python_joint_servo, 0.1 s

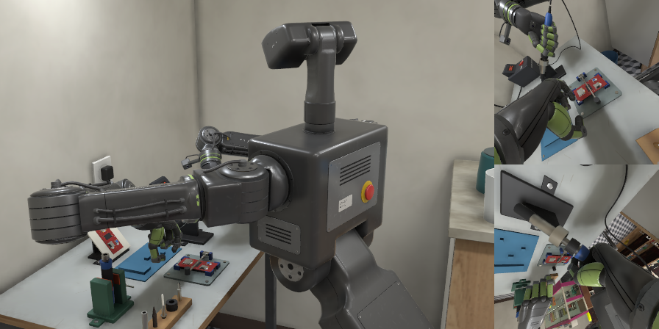R joints 67 29 -65 89 -65 96 -30, 390 -6 125, -36 89 -28, -44 -43 -79, 0, tips 35 65 102, 20 41 64, 5 40 64, -10 38 59, -21 38 54. L joints 93 63 -109 121 107 -43 -26, 350 151 55, -14 -4 -99, -26 96 0, 21, tips 17 -22 106, 17 -72 108, 6 -43 74, -10 -40 66, -22 -39 60. Torso joints 342. Base. Camera -571 893 657, 63 -71 -30, -75 -66 -1
right.servo_j([1.170, 0.510, -1.136, 1.560, -1.127, 1.683, -0.516])
right.gripper.move(0.000)
right.move_thumb(0.035, 0.065, 0.102)
right.move_index(0.020, 0.041, 0.064)
right.move_middle(0.005, 0.040, 0.064)
right.move_ring(-0.010, 0.038, 0.059)
right.move_little(-0.021, 0.038, 0.054)
left.servo_j([1.625, 1.107, -1.901, 2.118, 1.861, -0.757, -0.455])
left.gripper.move(0.021)
left.move_thumb(0.017, -0.022, 0.106)
left.move_index(0.017, -0.072, 0.108)
left.move_middle(0.006, -0.043, 0.074)
left.move_ring(-0.010, -0.040, 0.066)
left.move_little(-0.022, -0.039, 0.060)
torso.move(0.342)
base.move(0.000, 0.000, 0.000)

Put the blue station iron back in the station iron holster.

right.servo_j([1.168, 0.494, -1.145, 1.530, -1.150, 1.675, -0.532])
right.move_thumb(0.034, 0.065, 0.102)
right.move_index(0.021, 0.048, 0.058)
right.move_middle(0.005, 0.046, 0.059)
right.move_ring(-0.010, 0.038, 0.058)
right.move_little(-0.021, 0.039, 0.053)
left.servo_j([1.625, 1.107, -1.901, 2.119, 1.861, -0.757, -0.455])
left.move_thumb(0.016, -0.022, 0.106)
left.move_index(0.016, -0.072, 0.108)
